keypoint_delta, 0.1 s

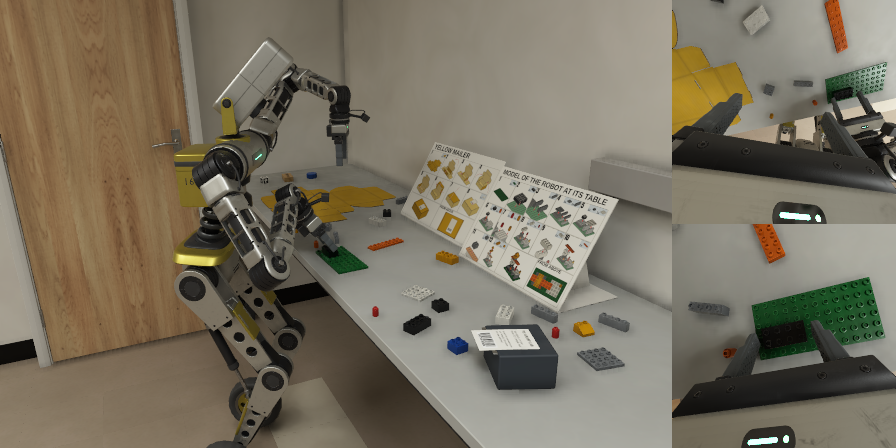R -49 598 1612, 53 82 22, 39 0 -92, 72. L 4 377 1828, 0 100 0, -12 0 -99, 110. Base. Camera 644, -1 32 95, 100 4 0

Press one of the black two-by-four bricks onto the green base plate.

R501496500499501500499501500 L500500500
